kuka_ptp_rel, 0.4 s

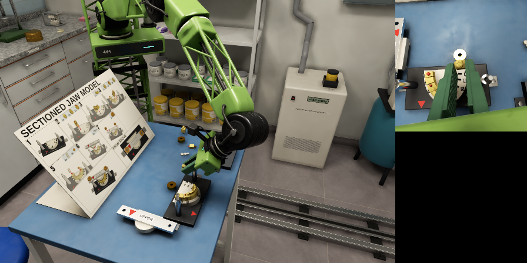R joints -10 72 54 -26 89 136, 1008 63 950, -43 -53 -73, -86 50 15, 14. Torso joints 816. Base. Camera 1601 -105 1513, -77 28 -57, 34 94 -1

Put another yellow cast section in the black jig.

PTP_REL {A1 0.18, A2 0.40, A3 0.83, A4 0.66, A5 -3.94, A6 11.09}
GRIP(0.2)
